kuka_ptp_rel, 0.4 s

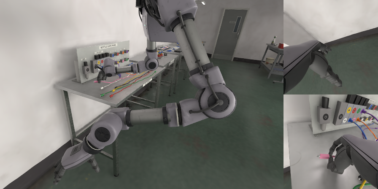R joints -13 11 94 -25 -59 101, 407 -420 62, 37 11 -92, 19 -98 -4, 0, tips 15 36 108, 21 53 110, 5 44 63, -12 42 56, -28 40 51. L joints -33 29 112 14 -41 16, 311 392 64, 0 0 -100, -100 0 0, 96, tips 15 12 123, 26 -105 124, 5 -106 125, -16 -106 122, -40 -102 103. Torso joints 643. Base. Camera 143 750 542, -8 -89 -45, -100 6 5

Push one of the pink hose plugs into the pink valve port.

R: PTP_REL {A1 4.68, A2 -1.17, A3 -1.34, A4 -4.88, A5 -18.09, A6 20.78}
R: SET_thumb({thumb_x 0.5, thumb_y 2.2, thumb_z -1.1})
R: SET_index({index_x 0.0, index_y -1.9, index_z -1.6})
